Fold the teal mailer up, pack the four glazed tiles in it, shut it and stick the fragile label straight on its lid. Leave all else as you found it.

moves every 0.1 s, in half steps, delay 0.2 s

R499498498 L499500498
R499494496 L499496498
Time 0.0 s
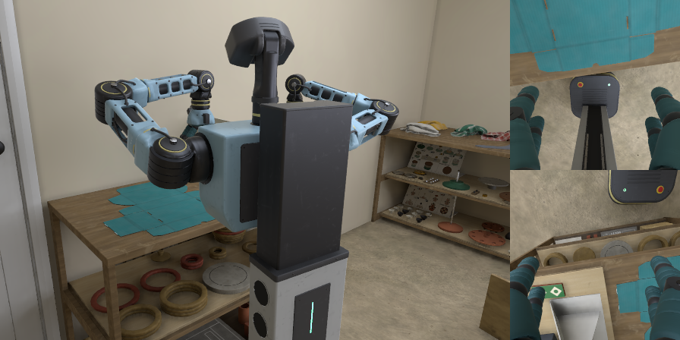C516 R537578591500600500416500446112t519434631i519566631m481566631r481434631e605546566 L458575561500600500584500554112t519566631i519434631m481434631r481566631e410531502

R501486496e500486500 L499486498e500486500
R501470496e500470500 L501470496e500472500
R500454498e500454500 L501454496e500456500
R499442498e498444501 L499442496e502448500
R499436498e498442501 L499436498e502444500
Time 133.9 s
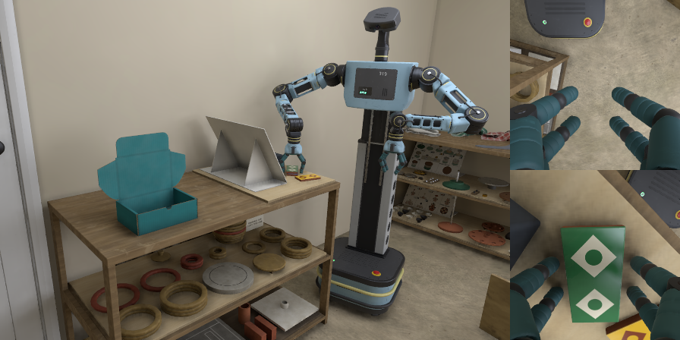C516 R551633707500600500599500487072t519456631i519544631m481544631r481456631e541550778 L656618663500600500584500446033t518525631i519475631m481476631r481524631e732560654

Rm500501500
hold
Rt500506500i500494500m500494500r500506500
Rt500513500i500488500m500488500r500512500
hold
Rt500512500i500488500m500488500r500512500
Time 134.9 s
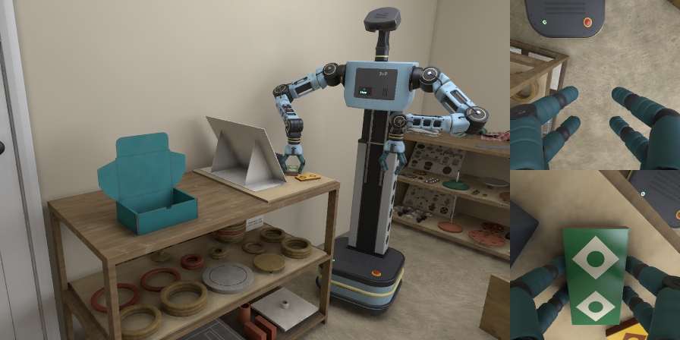C516 R551634707500600500599500487052t519466631i519535631m481535631r481466631e541551778 L656618663499600500584500446033t518525631i519475631m481476631r481524631e732560654

Rt500532489i500455481m500455481r500545480
Rt500533487i500451476m500452476r500548476
R500502502t500531488i500453478m500453478r500545478
R500492500t500529489i500454479m500454479r500543479
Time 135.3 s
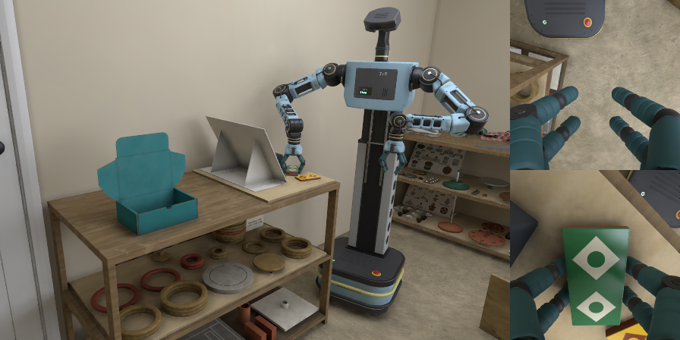C516 R551634707500600500599500487048t519469630i519533631m481533631r481469631e541551778 L656618663499600500584500446033t518525631i519475631m481476631r481524631e732560654

R502478499500502500500t500528490i500455480m500455480r500542481
R512466484500522502500i500456481m500456481
R524460469500546500500t500528491r500541482
R537468449500566500500t500527491i500457482
R544478436500574500500m500457482
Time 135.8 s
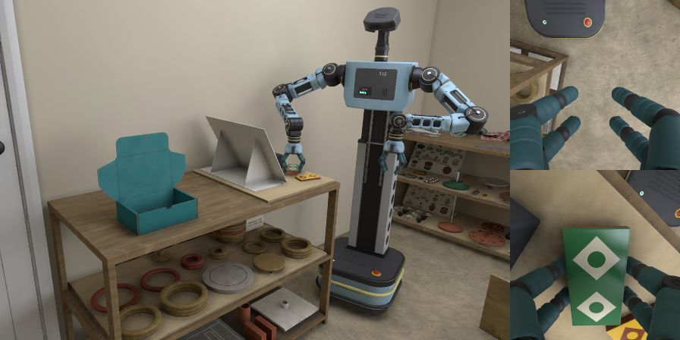C516 R551632706500600500599500484048t519469630i519533631m481533631r481469630e541550778 L656618663500600500584500446033t518525631i519475631m481476631r481524631e732560654

R547490433500578500500
R547496433500580500500
R549500433500580500500
R548506437498576500500r500540483
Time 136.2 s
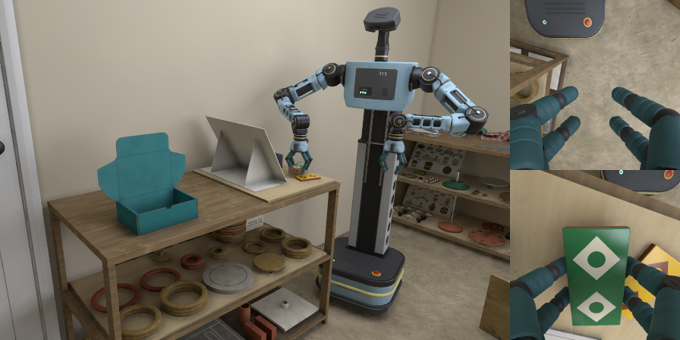C516 R558628696500600500583500445048t519469630i519533631m481533631r481469630e543556770 L656618663500600500584500446033t518525631i519475631m481476631r481524631e732560654

R536510451498560501500
R523516471498542501500
R511516488
R504514499
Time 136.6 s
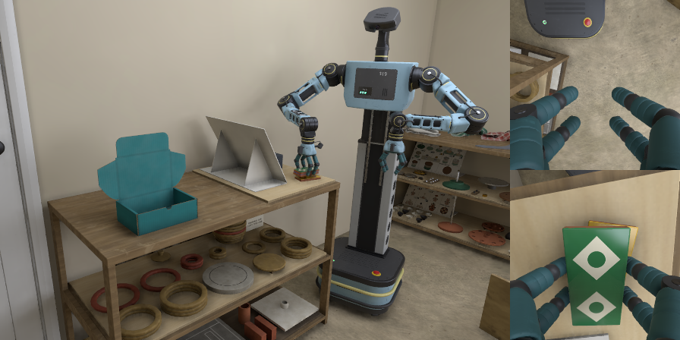C516 R565629685500600500551500414048t519469630i519533631m481533631r481469630e548563759 L656618663500600500584500446033t518525631i519475631m481476631r481524631e732560654

R501508502500502500500
hold
hold
hold
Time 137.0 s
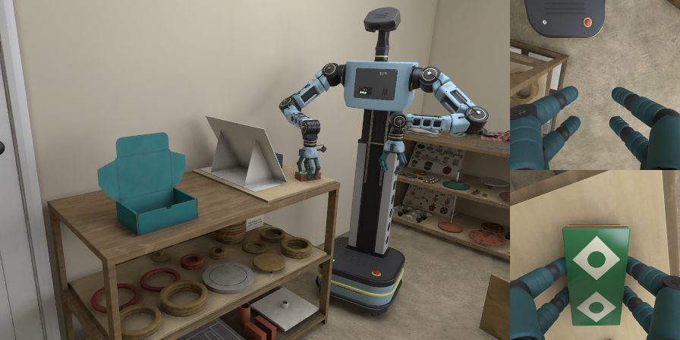C516 R566631684500600500543500410048t519469630i519533631m481533631r481469630e550565758 L656618663500600500584500446033t518525631i519475631m481476631r481524631e732560654

R500498502
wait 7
Rt500519495i500468490m500468490r500530490
Rt500506499i500490498m500490498r500509498
Rt500499500i500501500m500501500r500499500
Rt500497500i500503500m500503500r500497500
